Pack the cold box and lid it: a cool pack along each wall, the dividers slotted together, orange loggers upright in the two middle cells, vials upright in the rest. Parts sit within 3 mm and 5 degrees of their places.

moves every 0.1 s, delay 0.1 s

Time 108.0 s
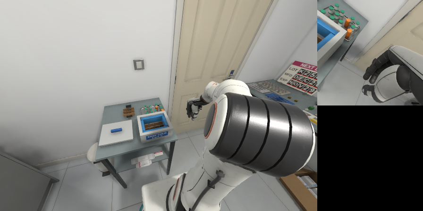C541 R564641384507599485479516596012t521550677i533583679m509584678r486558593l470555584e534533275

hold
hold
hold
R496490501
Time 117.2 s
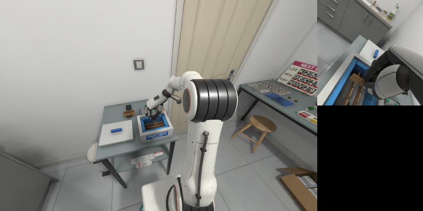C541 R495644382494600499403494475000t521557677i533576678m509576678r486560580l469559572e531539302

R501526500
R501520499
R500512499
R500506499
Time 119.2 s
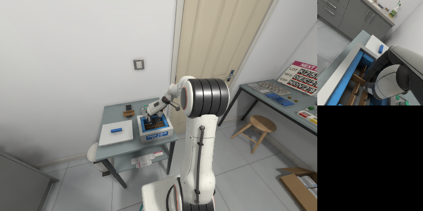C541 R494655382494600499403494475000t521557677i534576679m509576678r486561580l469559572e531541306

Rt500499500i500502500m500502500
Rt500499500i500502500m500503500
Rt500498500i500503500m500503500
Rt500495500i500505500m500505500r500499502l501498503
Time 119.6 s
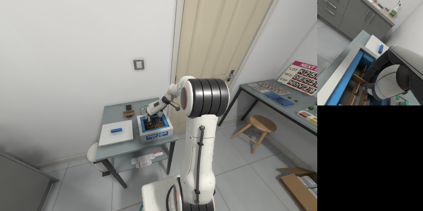C541 R494655382494600499403494475003t521555677i533579679m509579678r486560580l469559572e531541306

Rr500499505l500499505
Rr500499505l501497508
Rr500499509
Rr500499507l500500504
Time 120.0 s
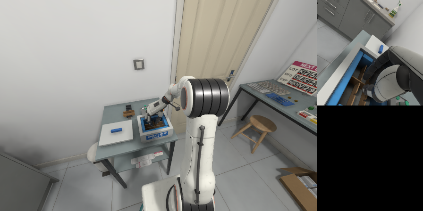C541 R494655382494600499403494475012t521550677i533583679m509583678r486559584l469557577e531541306

Rt501500500r500499506l501500502
Rl501500502
Rr500500503l501500502
R501497499l500500502
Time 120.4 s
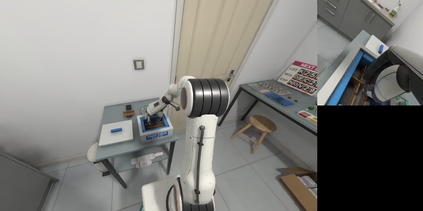C541 R494655382494600499403494475012t521550677i533583679m509583678r486557593l470556583e531541306

R501494499l500499502
R500490499
R500485499
R501484499
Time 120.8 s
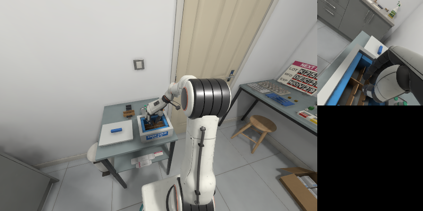C541 R494652382493600499403493476012t521550677i533583679m509583678r486557594l469555584e531541305

R501490499
hold
hold
hold
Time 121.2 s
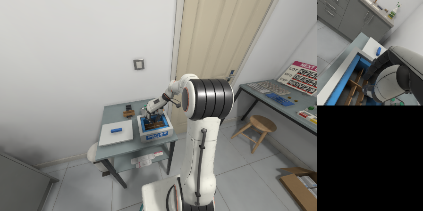C541 R494649382494600499403494475012t521550677i533583679m509583678r486557594l469555585e531540303

R498490501
R493481504500502500500t500499500i500501500m500501500
R482483512500510500500
R472491520500518499500
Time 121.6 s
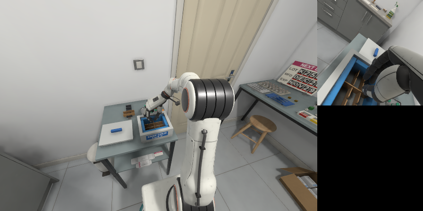C541 R490644385494600499402494482013t521549677i533584679m509584678r486557594l469555585e530539302

R465494526500522499500
R462494528500523500500
R460494529500524500500
R459495530501524500500
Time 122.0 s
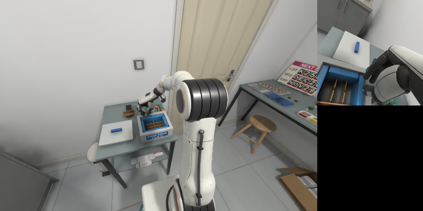C541 R477642395496600499401496511014t521549677i533584679m509584678r486557594l469555585e527540303

R460495530502524500500
R460494530502524500500
R460493529502524500500
R461494528502523499500
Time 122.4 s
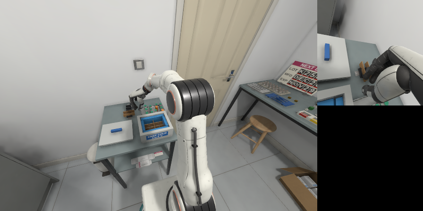C541 R457640410497600499413498549014t521549677i533584679m509584678r486557594l469555585e520542306

R468495523502520500500
R477497517502517500500
R482498513502515500500
R483500512502514500500
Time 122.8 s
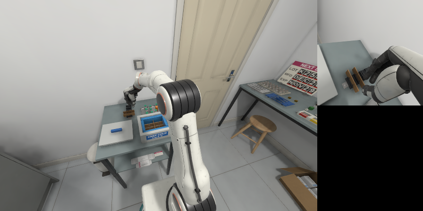C541 R446638419498600499429499571014t521549677i533584679m509584678r486557594l469555585e514544309

R484504512501514500500
R486508511501514499500
R486509510501514499500
R487511510501514499500
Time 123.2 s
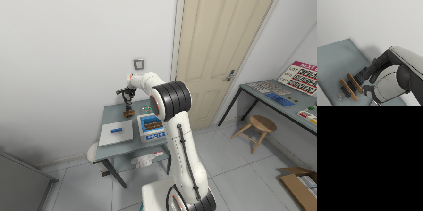C541 R440641424499600500443500582014t521549677i533584679m509584678r486557594l469555585e510546311

R488520509501516499500
R490531507501518499500
R494532504501516499500
R498526502501512500500
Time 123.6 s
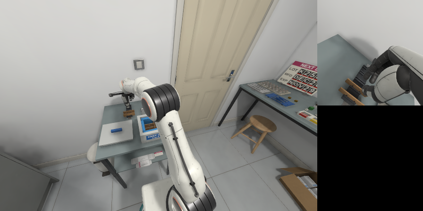C541 R435653427500600499468501595014t521549677i533584679m509584678r486557594l469555585e502552315

R501514500501507500500
hold
hold
hold
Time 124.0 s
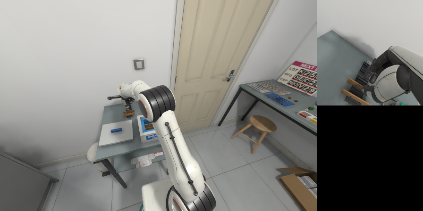C541 R435656428500600500474500596014t521549677i533584679m509584678r486557594l469555585e501553316

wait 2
R502499500
hold
R502499499
R502499499
hold
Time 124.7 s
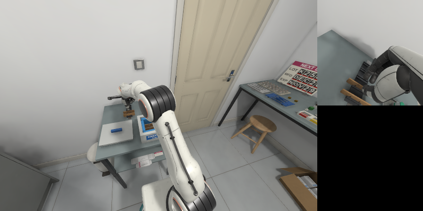C541 R435656428500600500473500596014t521549677i533584679m509584678r486557594l469555585e501553316

hold
R501500500
R501504500
R501514499
R501523499t500504500i500495500m500497500
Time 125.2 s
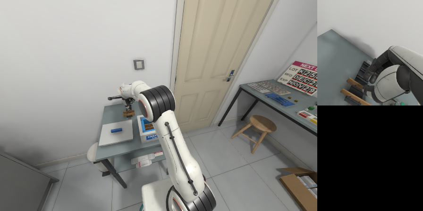C541 R435659428500600500473500596014t521549677i533584679m509584678r486557594l469555585e500554317

R501519499t500506500i500493500m500494500
R501509499500500500500t500506500i500493499
Rt500506500i500493499m500494500
R501500499t500505500m500494500
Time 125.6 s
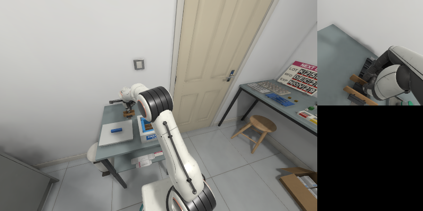C541 R435665428500600500473500596002t521555677i534577678m509578678r486557594l469555585e499556318

Rt500503499i500498499m500499499
Rt501507497i499497498m500498498r500500497l501500498
Rt501512495i498495498m499497497r500500496l501501496
Rt501513496i498494498m499495498r500500496
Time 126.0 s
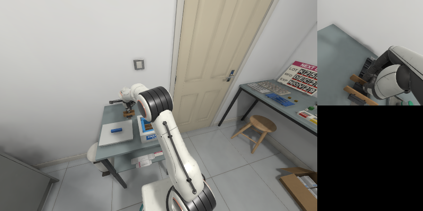C541 R435665428500600500473500596000t522556677i534576678m509577678r486557593l470555583e499556319

R501498499t501512496i498493498r500500496l501501496
R502493499r500500496l501501497
R502488500r500500496l501501497
R501482500500502500500r500501496l500501497
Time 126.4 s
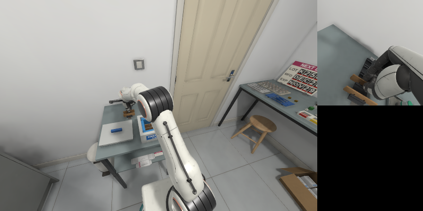C541 R435663428500600500473500596000t521557676i533576678m508577678r486557587l470557578e500555318

R501476499500505500500
R504466495500510500500r499501496l500501497
R510461491500516499500
R518467483501522499500r499501496l500501497
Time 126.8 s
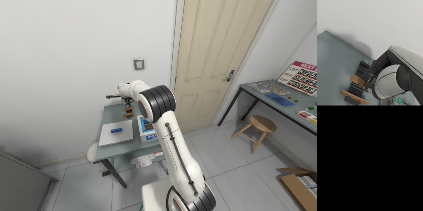C541 R437650426500600500488500599000t521557676i533576678m508577678r486558583l470558575e501551313

R526476475501525499500
R533482469501526498500
R537484465500526498500r500502499l500501499
R539486464500525498500
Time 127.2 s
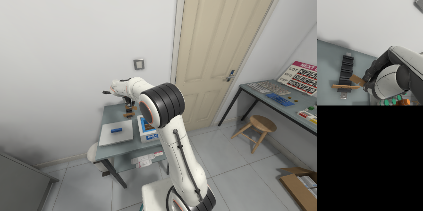C541 R449641414500600502526498597000t521557676i533576678m508577678r486559580l469559573e506543302

R540485463500525498500
R539485463499525498500
R539485463499525498500
R538486463499525498500
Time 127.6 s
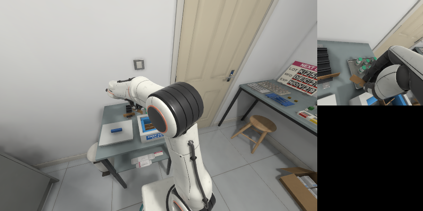C541 R464636400501600503556497583000t521557676i533576678m508577678r486560580l469560572e510539294

R538486464499525498500
R535488467499526498500
R531493471499527498500
R526506476499525498500
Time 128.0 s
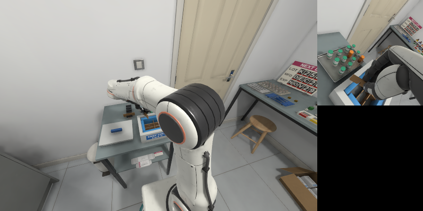C541 R479630386503600504583496556000t521557676i533576678m508577678r486560580l469560572e516536286

R521517480499522498500
R513523488498517498500
R506523495498512498500
R503515499499507499500
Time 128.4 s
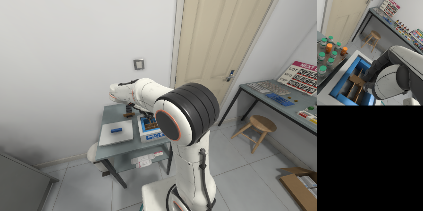C541 R486638379505600502596494528000t521557676i533576678m508577678r486560580l469560572e514537290

R502505499
hold
hold
R499501499500503499500
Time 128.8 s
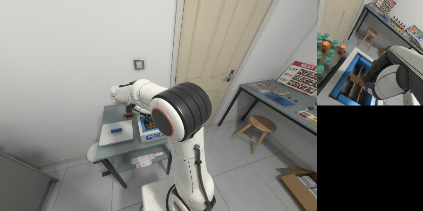C541 R486640379506600502596494526000t521557676i533576678m508577678r486560580l469560572e513537291

R499504498501506498500
R499513498501505499500
R501521499
R502526500
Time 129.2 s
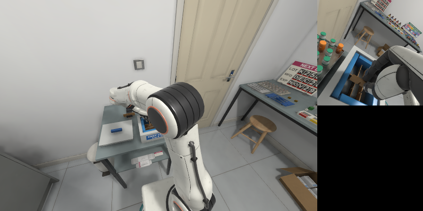C541 R486645379507600503598492520000t521557676i533576678m508577678r486560580l469560572e510539294

R501524499
R501517499
R501510499
R501506499
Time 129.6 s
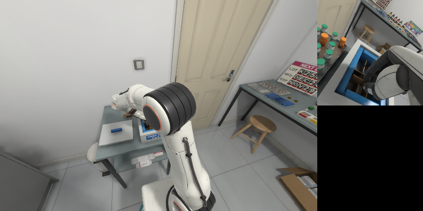C541 R486653378507600502598492520000t521557676i533576678m508577678r486560580l469560572e507541297

R501505499
hold
hold
hold
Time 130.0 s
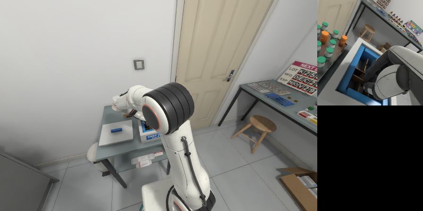C541 R486655378507600502598493520000t521557676i533576678m508577678r486560580l469560572e507541297

Rt501510497m500496498r500501499
R501499500t500504499i500497499m500498499
Rt500499500i500501500m500501500r500499500
Rr500499500
Rt500499500i500502500m500502500
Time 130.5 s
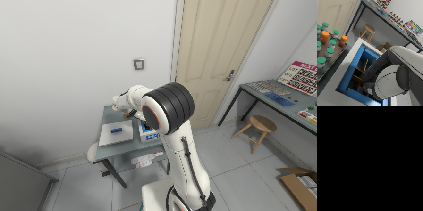C541 R486655379507600502598493520001t521555677i533577678m509578678r486560580l469560572e507541297

Rt500498500i500502500m500502500
Rt500496500i500504500m500504500
Rt500495500i500505500m500504500r500497504l501498505
Rr500498509l500498504
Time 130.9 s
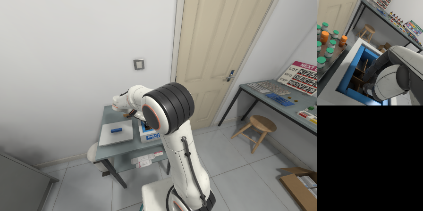C541 R486655379507600502598493520007t521552677i533580678m509581678r486560580l469560572e507541297

Rr500499507l500498506
Rr500500504l500499503
Rr500500503l502497505
Rl501498505
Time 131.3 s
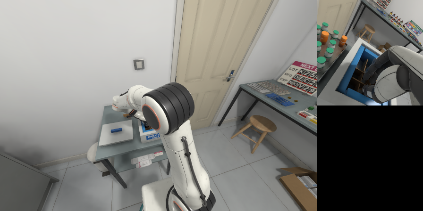C541 R486655379507600502598493520012t521550677i533583678m509583678r486558588l469557579e507541297

R501496499r500500503l501498504
R501493499r500500503l500500503
R501487500r500500503
R501483500r500500503
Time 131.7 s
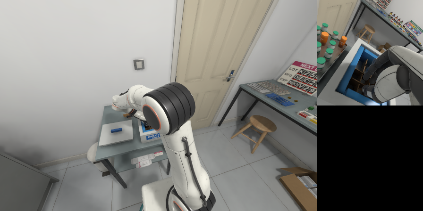C541 R486653378507600502598493520012t521550677i533583678m509583678r486557592l470555584e508540296

R501486499
hold
R501499500
hold
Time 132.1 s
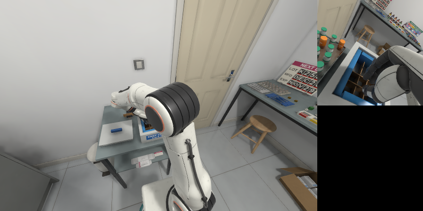C541 R485649378507600502598493520012t521550677i533583678m509583678r486557594l470555584e509540295

hold
hold
R499489501i500501500m500501500
R494481505500497500500
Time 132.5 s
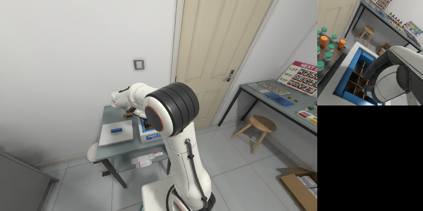C541 R485647379507600502598493520012t521550677i533583678m509583678r486557594l470555584e509540295

R484483514500488500500
R474491522499478500500
R466494528499473501500
R463494531499471501500
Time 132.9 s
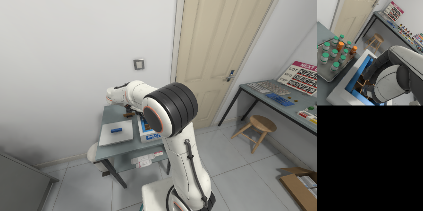C541 R477642386507600503591493541013t521550677i533584678m509584678r486557594l470555584e508540295

R461493532499470501500
R461493532499470502500
R462493532500471503500
R462493532500471503500
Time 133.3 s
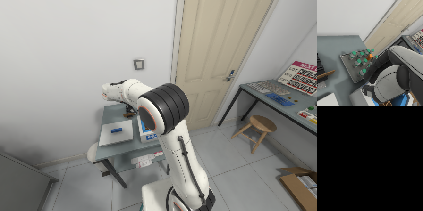C541 R458640402505600502560496580013t521550677i533584678m509584678r486557594l470555584e504543299

R465496529500470502500
R470499526500469502500
R474506522500469503500
R478513519500471504500
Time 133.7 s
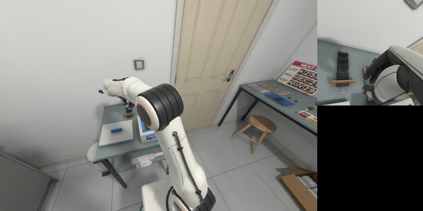C541 R444640414504600501519499598013t521550677i533584678m509584678r486557594l470555584e503545303

R483526515500472503500
R488534512500473503500
R494533506500479503500
R500523501500486503500
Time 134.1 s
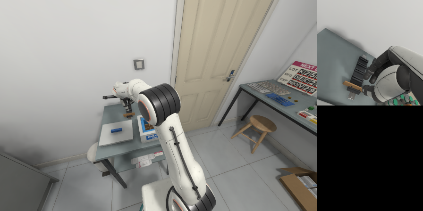C541 R437653419502600499481501598013t521550677i533584678m509584678r486557594l470555584e502548309

R501512499501492502500
hold
hold
hold
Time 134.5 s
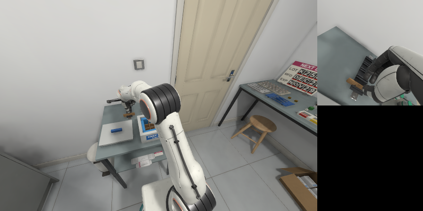C541 R437656419501600500474500597013t521550677i533584678m509584678r486557594l470555584e503549310

R501500499500500501500
R501504499
R501514499
R501522499t500503500i500496500m500497500
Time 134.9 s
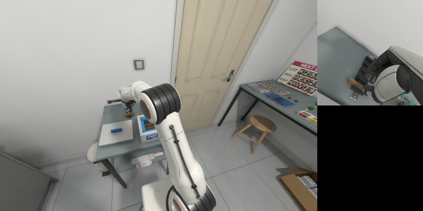C541 R437658419500600500474500596013t521550677i533584678m509584678r486557594l470555584e503549311

R501519499t500505500i500494500m500495500
R502509499t500505500m500495500
R502502500t500505500i500494500m500495500
Rt500505500i500494500m500495500
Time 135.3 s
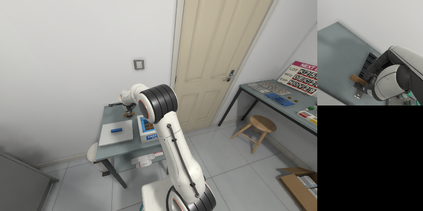C541 R437665419500600500474500596002t521555677i533578679m509579678r486557594l470555584e501551313

Rt500505500m500495500
Rt501504498i499498498m500499498r500500499
R501499499t501509496i499496497m500498497r500500496l501501497
Rt502513495i498494497m500496497l501501496
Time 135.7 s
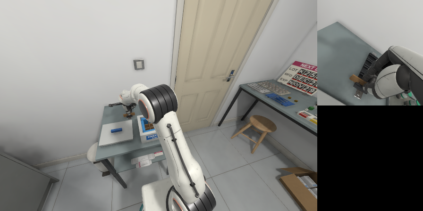C541 R437665419500600500474500597000t521556677i534576678m509577677r486557593l470555584e501551313

Rr500500496
Rr500500496l501501496
Rr499500496
R500498499r499500496l501501497
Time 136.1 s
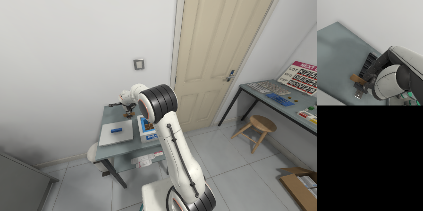C541 R437665419500600500474500597000t521557676i533576678m509577677r486557587l470557578e501551313

Rr500501496l500501497
hold
Rr500501496l500501497
hold
